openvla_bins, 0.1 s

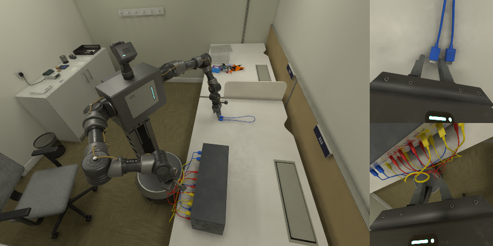R -56 330 935, 13 53 83, -39 80 -45, 34. L 319 -69 1600, 31 73 60, -39 68 -62, 35. Base. Camera 1127, -9 -70 -71

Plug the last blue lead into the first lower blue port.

128 127 126 128 128 128 78 128 128 128 128 128 128 81 128 128 128
